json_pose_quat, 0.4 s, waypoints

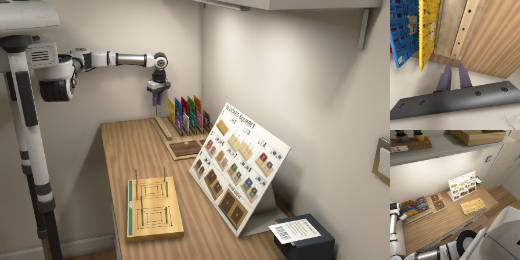R 760 246 102, -5 16 -99, -96 -27 0, 18. Base. Camera -34 -1385 702, 49 78 -38, 85 -53 0
{"arm": {"position": [0.760, 0.246, 0.102], "rotation": [0.049, -0.795, 0.601, 0.068], "gripper": 0.018}, "base": [0.000, 0.000, 0.000]}

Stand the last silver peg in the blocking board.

{"arm": {"position": [0.759, 0.246, 0.068], "rotation": [0.053, -0.794, 0.601, 0.071]}}
